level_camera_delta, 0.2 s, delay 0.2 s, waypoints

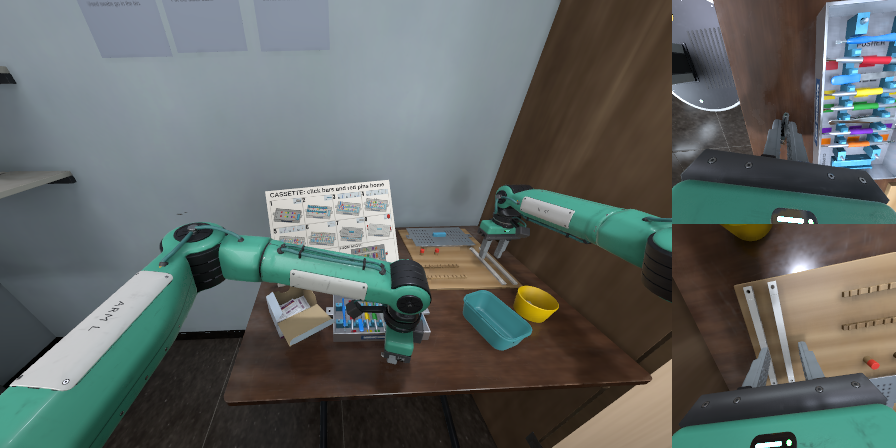R 521 471 603, 0 100 0, -100 0 -3, 42. L 124 498 283, 1 100 0, 24 -1 97, 9. Base. Camera 1299, 0 50 86, 100 0 0

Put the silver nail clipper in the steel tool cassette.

R501500500500499500500 L508464513500532500491 B500500500
